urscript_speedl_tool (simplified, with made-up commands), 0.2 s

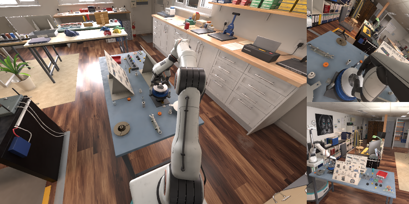R 52 534 718, 0 100 2, -98 1 -22, 4, tips 25 48 155, 25 86 157, 9 62 105, -14 57 94, -30 56 84. Base. Head -22 45. Camera 689, 0 71 71, 100 0 0

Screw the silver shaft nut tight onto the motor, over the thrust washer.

speedl(in_tool([-0.005, 0.006, 0.002, -0.01, -0.03, -0.89]), a=5)
rq_move(247)
set_thumb([0.000, 0.000, 0.000])
set_index([0.000, 0.000, 0.000])
set_middle([0.000, 0.000, 0.000])
set_ring([0.000, 0.000, 0.000])
set_little([0.000, 0.000, 0.000])
set_base([0.000, 0.000, 0.00])
set_head([0.00, 0.00])
